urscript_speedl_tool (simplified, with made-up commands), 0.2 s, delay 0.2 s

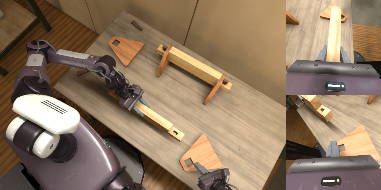R 241 1085 46, -44 63 64, 90 31 31, 0. L 4 1056 293, 57 72 -40, -57 -1 -82, 36. Base. Camera 2017, 0 94 33, 100 0 0

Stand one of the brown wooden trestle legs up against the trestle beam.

right: speedl(in_tool([-0.048, -0.001, 0.059, -0.08, 0.01, -0.22]), a=5)
right: rq_move(167)
left: speedl(in_tool([0.106, -0.028, 0.013, -0.01, 0.01, 0.02]), a=5)
left: rq_move(255)
set_base([0.000, 0.000, 0.00])
